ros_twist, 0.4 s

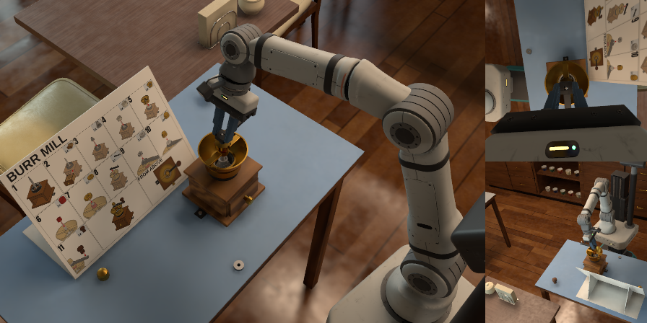R 546 181 230, -5 28 -96, 99 16 0, 23. Camera -115 705 1245, 45 -40 -80, -65 -76 1

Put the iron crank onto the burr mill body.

twist: {linear: {x: 0.002, y: 0.001, z: -0.022}, angular: {x: 0.00, y: 0.00, z: 0.00}}
gripper: {position: 0.012}
